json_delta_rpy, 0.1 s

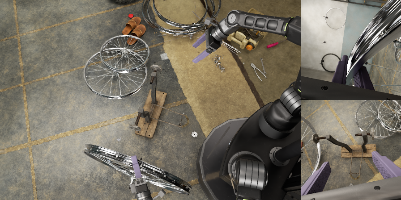R 559 -159 721, 40 42 -82, 56 -82 -15, 92. L 474 427 659, 81 -58 6, 10 3 -100, 15. Camera 240 501 1783, 29 -28 -92, -78 -63 -6

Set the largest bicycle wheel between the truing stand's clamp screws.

{"left": {"grip": 0.00}}
